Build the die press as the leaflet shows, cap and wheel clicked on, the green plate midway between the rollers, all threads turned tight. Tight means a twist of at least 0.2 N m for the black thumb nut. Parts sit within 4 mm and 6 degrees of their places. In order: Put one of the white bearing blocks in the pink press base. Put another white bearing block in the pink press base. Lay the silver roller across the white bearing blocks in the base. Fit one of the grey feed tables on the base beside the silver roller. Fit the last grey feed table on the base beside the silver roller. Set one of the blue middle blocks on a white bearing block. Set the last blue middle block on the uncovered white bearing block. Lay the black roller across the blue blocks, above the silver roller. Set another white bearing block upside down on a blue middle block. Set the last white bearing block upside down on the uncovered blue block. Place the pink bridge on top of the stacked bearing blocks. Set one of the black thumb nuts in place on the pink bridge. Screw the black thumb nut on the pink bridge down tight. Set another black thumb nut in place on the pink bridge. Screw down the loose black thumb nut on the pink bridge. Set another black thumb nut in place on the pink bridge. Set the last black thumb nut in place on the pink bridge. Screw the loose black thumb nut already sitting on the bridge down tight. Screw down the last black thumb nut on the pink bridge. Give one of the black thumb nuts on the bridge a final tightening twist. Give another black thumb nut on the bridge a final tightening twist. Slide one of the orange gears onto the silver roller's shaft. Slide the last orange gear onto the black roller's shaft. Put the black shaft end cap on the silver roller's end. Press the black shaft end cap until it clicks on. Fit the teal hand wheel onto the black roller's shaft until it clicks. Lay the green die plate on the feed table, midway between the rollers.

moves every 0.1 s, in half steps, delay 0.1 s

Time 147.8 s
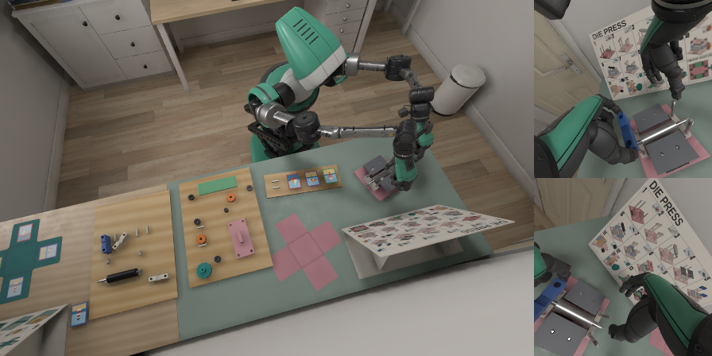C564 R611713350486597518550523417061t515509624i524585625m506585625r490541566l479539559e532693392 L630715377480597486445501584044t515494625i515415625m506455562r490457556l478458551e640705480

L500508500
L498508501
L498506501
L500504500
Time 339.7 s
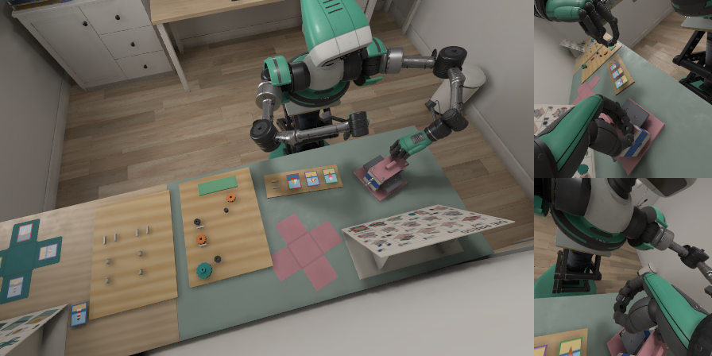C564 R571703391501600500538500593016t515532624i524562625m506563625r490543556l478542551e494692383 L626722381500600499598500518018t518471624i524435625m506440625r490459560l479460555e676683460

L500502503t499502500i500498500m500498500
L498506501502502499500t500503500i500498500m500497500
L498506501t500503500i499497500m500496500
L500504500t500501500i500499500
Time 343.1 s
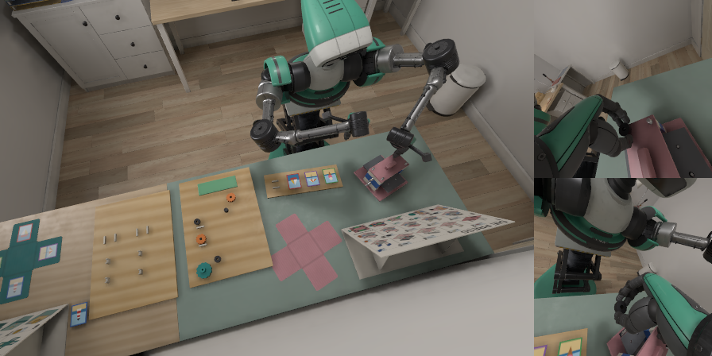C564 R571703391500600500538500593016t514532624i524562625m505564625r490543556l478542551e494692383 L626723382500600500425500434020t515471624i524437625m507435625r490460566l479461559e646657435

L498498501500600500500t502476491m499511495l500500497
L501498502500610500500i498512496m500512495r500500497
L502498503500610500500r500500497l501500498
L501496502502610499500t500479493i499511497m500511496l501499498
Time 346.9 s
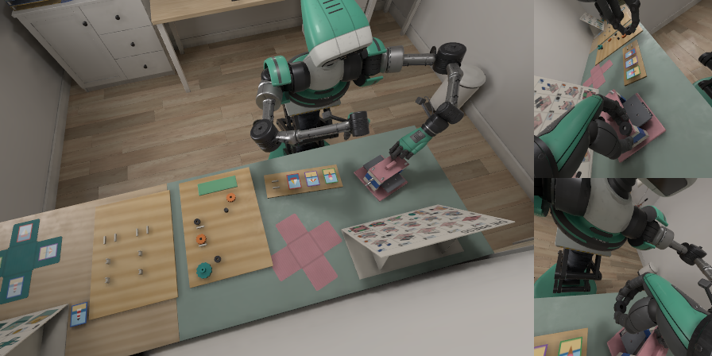C564 R571703391500600500538500593016t514532624i524562625m506564625r490543556l478542551e494692383 L626723382501600501583499555028t515475624i524432625m506432625r490459566l479461559e679684469

Rt504523492 L497498500498398501500
L499500498500396500500
L499498498500394500500e490466480
Rt502516495i498492497m500492497 L499498498499394498500
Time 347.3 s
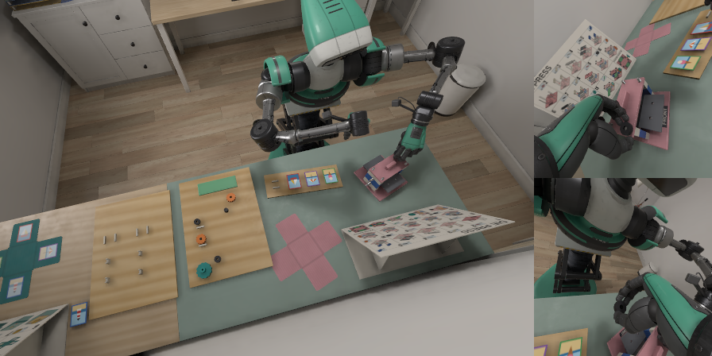C564 R571703391500600500538500593016t515532624i524562625m506564625r490543556l478542551e494692383 L626723383500600501522499598028t515475624i524432625m506432625r490459566l479461559e679683475

L499498498499392498500
L497500500499388498500e458436419
L499500498500386500500
L499500498502386499500e435442409
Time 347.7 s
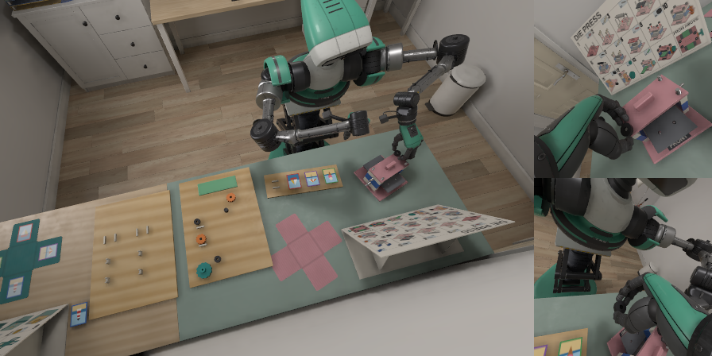C564 R571703391500600499538500593017t516531624i524563625m506564625r490543556l478542551e494692383 L626723382499600500445499584028t515475624i524432625m506432625r490459566l479461559e674672463

L498500501502388499500
L498500501502388499500e427462422
L498500501502388499500e424460434
L498498501502386499500t500498500i500501500m500502500e424464444
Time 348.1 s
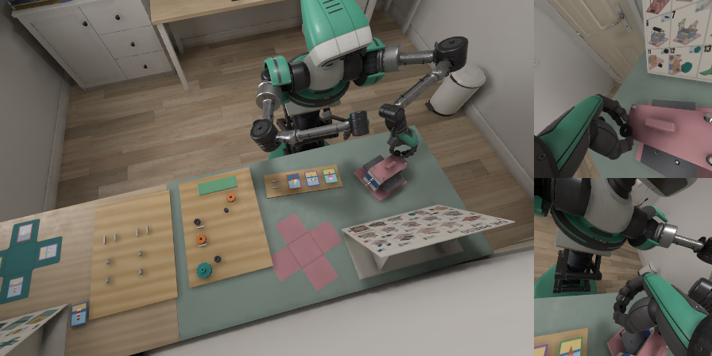C564 R571703391500600499538500593017t516531624i524563625m506564625r490543556l478542551e494692383 L626723382499600499401499516028t515475624i524432625m506432625r490459566l479461559e660662446

L497500502502386499500t500496500i500504500m500505500e431470457
L498500501500396500500e449484468
L500498500500442500500t500496500i500504500
L500500500501496502500t501495499i499501500m500503499r500500499
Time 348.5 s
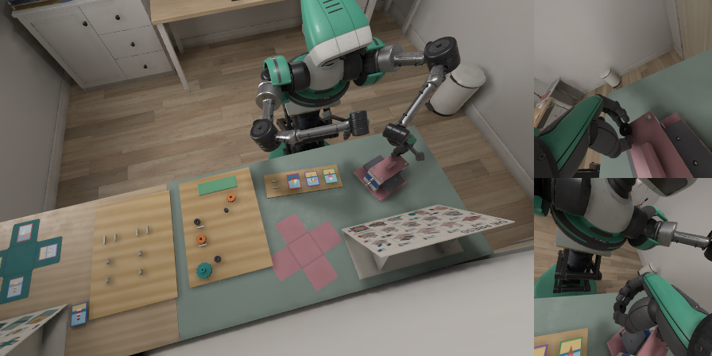C564 R571703391500600499538500593017t516531624i524563625m506564625r490543556l478542551e494692383 L626723382500600499422500438022t515472624i524435625m506435625r490459566l479461559e646656436

L501500502501550502500t503481494i498508498m500509496r500500497l500500498
L501498502500588500500t503479492i498509497m500511495l501500497
L500498500500606500500t501482494i499508497m500508496r500500497
L503496500500610500500t501481493i499508497m499509496r500500497l501499497
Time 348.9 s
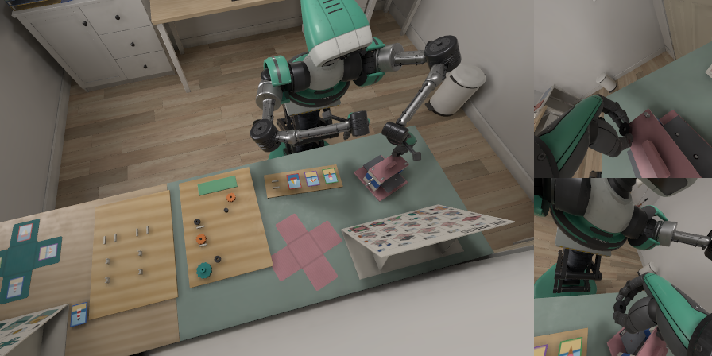C564 R571703391500600500538500593017t516531624i524563625m506564625r490543556l478542551e494692383 L626723382499600500408499461017t516469624i523437625m506437624r490459564l479461558e649655439

Rt500516495 L503496500500610500500t501479493i499509497m499510496r500500497
L503496500500610500500t501477491i499509497r500500497l500500498e574536570
L503496500500608500500t500474490i498512497m500512496r500500497l500500498e582560574
L503496500500608500500t500475491i498511497m500511496l500500498
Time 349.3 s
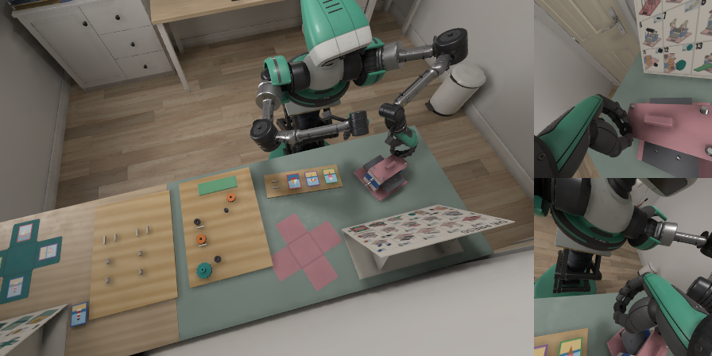C564 R571703391500600500538500593017t515531624i524563625m506564625r490543556l478542551e494692383 L626723382499600501409499542016t516469624i524437624m505438624r490459561l479460555e662659452

L504496499500608500500t499477492i498510497r500499497l500499498
L504498502500608500500t499480493i499508497m501508496
L504498502500608500500t498484495i499506498m501506497l500499499e537564570
L506498501500606503500t497489497i500504499m501504498r499499498l500499499
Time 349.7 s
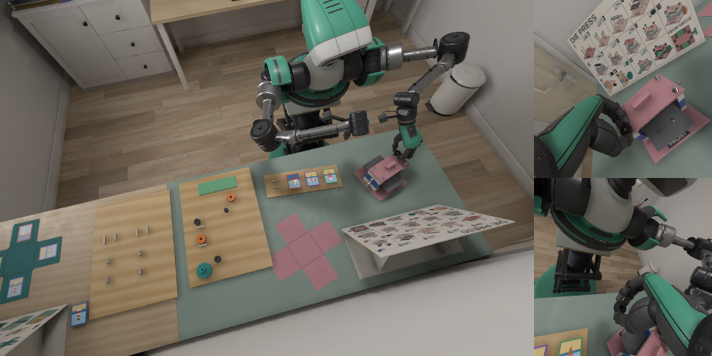C564 R571703391500600500538500593017t515531624i524562625m506564625r490543556l478542551e494692383 L625723382500600501467499595016t517469624i523437625m505438625r490459558l479460552e676674468

L503498500500602503500t496491497i499504499
L503498500501600502500t496492498m500505498r499499499l500499499
L503498500501600502500r500499499
L503498500502600503500t497490497i499506498m500507497
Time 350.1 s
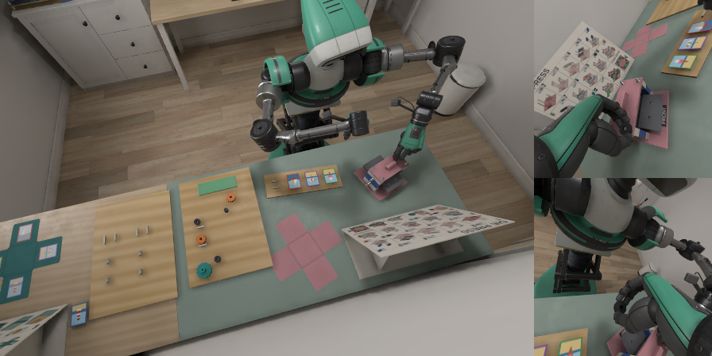C564 R571703391500600499538500593017t515531624i524562625m506564625r490543556l478542551e494692383 L625723383501600501534499594018t516469624i524436625m506437625r490458556l478459551e679683475

L501500502502602503500t498489496i499507498m500508497r500499500
L500500500502606503500t498490497
L498498501502586503500t499495499i499503500m500504499
L498498501502546503500t501500500i500499500m500501500
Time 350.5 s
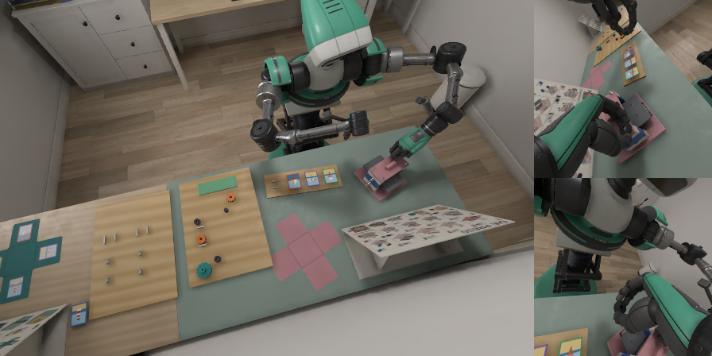C564 R571703391500600499538500593017t515531624i524562625m506564625r490543556l478542551e494692383 L626723383502600500593499536017t514468624i524436625m506436625r490457556l478458551e678684465

L500498503501516502500t501501500i500498500m500499500e493490488
Lt500501500i500498500m500498500
Lt500502500i500497500m500497500
Lt500502500i500497500m500497500
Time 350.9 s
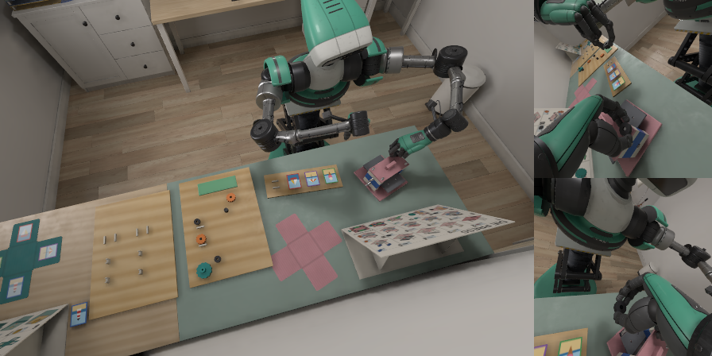C564 R571703391500600499538500593017t515531624i524562625m506564625r490543556l478542551e494692383 L626723383500600500599500516021t515471624i524434625m506435626r490457556l478458551e676682461

Lt500502500i500498500
Lt500502500r500501501l500500501
Lr500502504l500502504
L500500500500476500500t500502500r500501504l500501503
